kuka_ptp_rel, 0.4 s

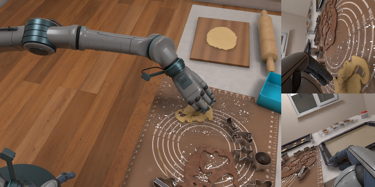R joints 161 93 20 140 15 58 -61, 538 -213 82, 61 61 -50, 72 -69 4, 93, tips 15 -10 122, 21 103 119, 4 105 123, -13 105 119, -28 101 98. L joints 110 -11 -27 34 -124 49 66, 819 126 40, 53 23 -82, -44 90 -3, 32, tips 15 -24 122, 21 -71 123, 4 -71 123, -12 -71 120, -27 -72 108. Torso joints 526. Camera 712 -517 732, -8 70 -71, 99 11 -1

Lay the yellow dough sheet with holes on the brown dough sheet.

R: PTP_REL {A1 0.01, A2 -0.12, A3 -0.03, A4 -0.01, A5 -0.01, A6 -0.02, A7 0.12}
L: PTP_REL {A1 -0.84, A2 -2.76, A3 -6.83, A4 -1.86, A5 -3.77, A6 2.86, A7 16.93}
L: GRIP(32.8)
